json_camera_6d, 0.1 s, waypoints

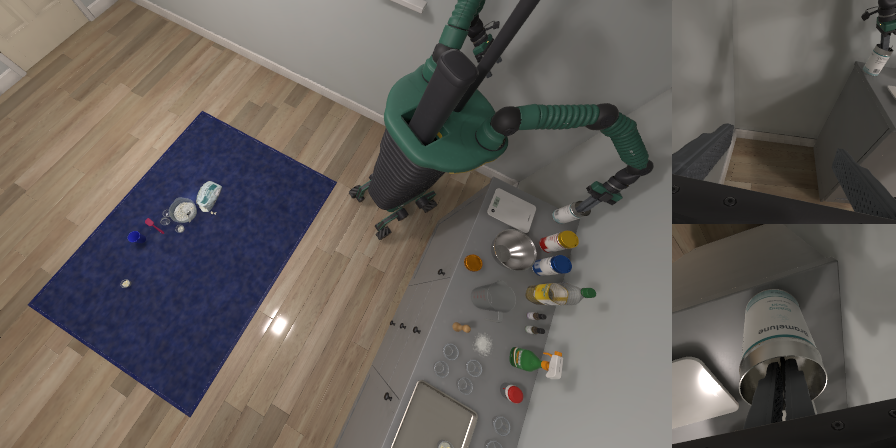R 1157 -61 1231, -27 64 72, 84 52 -15, 6. L 811 -804 1325, 67 63 40, -58 78 -25, 110. Base. Camera 2012, 4 -29 -95
{"right": {"position": [1.157, -0.061, 1.231], "rotation": [0.471, -0.562, 0.680, 0.839, 0.523, -0.148], "gripper": 0.006}, "left": {"position": [0.811, -0.804, 1.325], "rotation": [0.468, 0.058, -0.882, -0.576, 0.777, -0.254], "gripper": 0.110}, "base": [0.000, 0.000, 0.000]}

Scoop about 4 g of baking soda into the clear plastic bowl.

{"right": {"position": [1.157, -0.060, 1.233], "rotation": [0.471, -0.562, 0.680, 0.839, 0.523, -0.148], "gripper": 0.000}, "left": {"position": [0.811, -0.804, 1.325], "rotation": [0.467, 0.058, -0.882, -0.576, 0.777, -0.254], "gripper": 0.110}, "base": [0.001, 0.000, 0.001]}
